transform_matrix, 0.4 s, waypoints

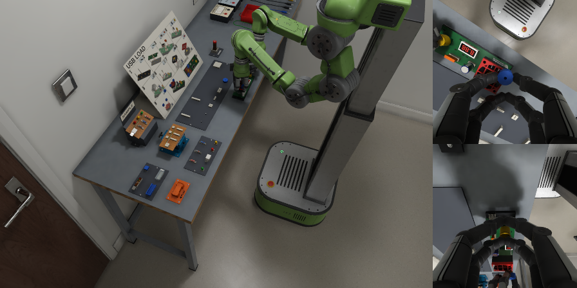R 387 -74 904, 1 36 -93, -100 0 -1, 0, tips 18 -7 146, 18 6 146, -18 5 145, -18 -8 145. L 392 82 933, 0 -1 -100, -49 87 -1, 18, tips 18 17 146, 18 -17 147, -18 -4 146, -18 6 146. Base. Camera 87 1127 1997, 22 -54 -81, -93 -37 -1
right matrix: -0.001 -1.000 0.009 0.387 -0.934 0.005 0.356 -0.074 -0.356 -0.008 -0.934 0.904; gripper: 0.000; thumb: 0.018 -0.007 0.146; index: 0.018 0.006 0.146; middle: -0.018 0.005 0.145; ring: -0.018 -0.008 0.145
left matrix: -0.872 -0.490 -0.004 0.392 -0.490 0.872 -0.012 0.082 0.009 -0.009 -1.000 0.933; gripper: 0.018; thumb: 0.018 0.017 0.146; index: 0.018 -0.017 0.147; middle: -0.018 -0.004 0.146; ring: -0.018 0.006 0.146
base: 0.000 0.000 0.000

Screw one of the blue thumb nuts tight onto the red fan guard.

right matrix: -0.005 -1.000 0.001 0.385 -0.939 0.005 0.343 -0.075 -0.343 0.000 -0.939 0.897; thumb: 0.018 -0.004 0.145; index: 0.018 0.002 0.144; middle: -0.018 0.002 0.144; ring: -0.018 -0.005 0.145
left matrix: -0.978 0.209 -0.011 0.396 0.209 0.978 -0.007 0.068 0.009 -0.009 -1.000 0.931; gripper: 0.020; thumb: 0.019 0.018 0.146; index: 0.018 -0.018 0.147; middle: -0.018 -0.006 0.146; ring: -0.018 0.007 0.146
